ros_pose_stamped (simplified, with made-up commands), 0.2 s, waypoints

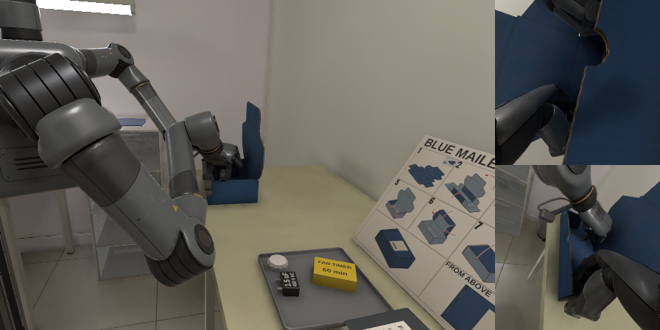R 449 37 45, -4 -8 -100, 79 60 -8, 43, tips 16 13 123, 26 71 124, 6 74 124, -13 40 59. L 603 175 37, 62 18 -77, -58 76 -29, 0, tips 10 -36 107, 24 -47 107, 6 -45 64, -14 -43 57. Base. Camera 74 -711 407, 52 79 -32, 84 -53 4
right_pose: {position: {x: 0.4492, y: 0.0371, z: 0.0451}, orientation: {x: -0.443, y: -0.895, z: 0.046, w: 0.002}}
right_gripper: {position: 0.0429}
right_thumb: {thumb_x: 0.0158, thumb_y: 0.0134, thumb_z: 0.1234}
right_index: {index_x: 0.0257, index_y: 0.0712, index_z: 0.1241}
right_middle: {middle_x: 0.0056, middle_y: 0.0744, middle_z: 0.1244}
right_ring: {ring_x: -0.0132, ring_y: 0.0399, ring_z: 0.0588}
left_pose: {position: {x: 0.6029, y: 0.1755, z: 0.0373}, orientation: {x: -0.346, y: 0.873, z: -0.031, w: 0.341}}
left_gripper: {position: 0.0000}
left_thumb: {thumb_x: 0.0104, thumb_y: -0.0364, thumb_z: 0.1067}
left_index: {index_x: 0.0240, index_y: -0.0471, index_z: 0.1073}
left_middle: {middle_x: 0.0056, middle_y: -0.0449, middle_z: 0.0638}
left_ring: {ring_x: -0.0136, ring_y: -0.0431, ring_z: 0.0567}
base: {forward: 0.0000, left: 0.0000, turn_left: 0.000}

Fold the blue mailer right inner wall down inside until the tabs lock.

right_pose: {position: {x: 0.4490, y: 0.0328, z: 0.0249}, orientation: {x: -0.443, y: -0.894, z: 0.054, w: 0.029}}
right_gripper: {position: 0.0447}
right_thumb: {thumb_x: 0.0168, thumb_y: 0.0164, thumb_z: 0.1234}
right_index: {index_x: 0.0266, index_y: 0.0769, index_z: 0.1247}
right_middle: {middle_x: 0.0056, middle_y: 0.0760, middle_z: 0.1248}
right_ring: {ring_x: -0.0133, ring_y: 0.0403, ring_z: 0.0699}
left_pose: {position: {x: 0.6051, y: 0.1756, z: 0.0331}, orientation: {x: -0.345, y: 0.875, z: -0.026, w: 0.339}}
left_thumb: {thumb_x: 0.0205, thumb_y: -0.0554, thumb_z: 0.0968}
left_index: {index_x: 0.0230, index_y: -0.0294, index_z: 0.0901}
left_middle: {middle_x: 0.0056, middle_y: -0.0450, middle_z: 0.0638}
left_ring: {ring_x: -0.0135, ring_y: -0.0432, ring_z: 0.0567}
base: {forward: 0.0000, left: 0.0000, turn_left: 0.001}
